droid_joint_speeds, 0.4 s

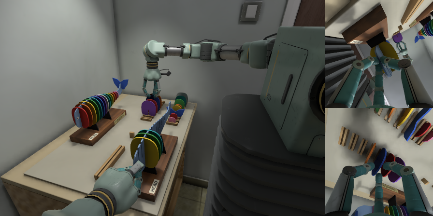R joints 79 52 -78 74 119 -112 -32, 560 -414 117, 0 0 -100, 1 100 0, 24, tips 0 -20 147, 17 10 146, -17 10 146. L joints 49 60 -70 107 -58 52 -6, 414 123 115, -1 -93 -36, 100 -1 -1, 0, tips 0 11 145, 5 -2 145, -5 -2 145. Torso joints 326. Base. Camera 252 441 472, 25 -86 -43, -96 -29 1

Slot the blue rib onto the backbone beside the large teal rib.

[-0.01, 0.00, 0.00, 0.00, -0.01, 0.01, 0.00, 0.83, 0.000, 0.000, 0.000, 0.000, 0.000, 0.000, 0.000, 0.000, 0.000, 0.00, 0.00, 0.00, 0.00, 0.00, 0.00, 0.00, 0.82, 0.000, 0.000, 0.000, 0.000, 0.000, 0.000, 0.000, 0.000, 0.000, 0.000, 0.000, 0.000, 0.000]
